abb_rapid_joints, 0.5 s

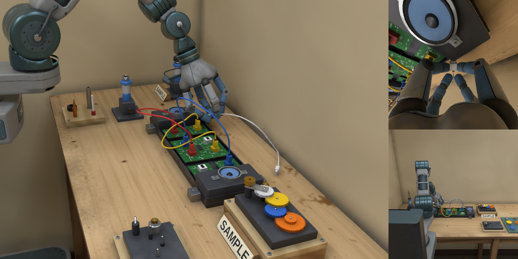R joints 8 -19 35 111 23 15 -1, 677 -67 837, 34 -32 -88, 94 9 33, 19, tips 0 -21 157, 22 0 157, 0 17 156, -15 0 156. Torso joints 574. Base. Camera 236 -1133 1359, 30 84 -45, 94 -33 3
MoveAbsJ [8.0,-18.9,34.7,111.5,23.4,15.3,-0.9], vmax, fine, tool0;
g_MoveTo 19.1;
Set_thumb [0.0,-21.0,156.7];
Set_index [21.8,0.0,157.0];
Set_middle [0.0,17.1,155.7];
Set_ring [-15.5,0.0,155.8];
Set_torso [573.9];
Set_base [0.0,0.0,0.0];

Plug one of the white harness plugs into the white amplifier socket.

MoveAbsJ [9.7,-17.0,34.5,106.7,17.4,24.2,-3.7], vmax, fine, tool0;
g_MoveTo 17.1;
Set_thumb [0.0,-19.6,156.5];
Set_index [18.2,0.0,155.4];
Set_middle [0.0,17.3,155.5];
Set_ring [-15.4,0.0,155.8];
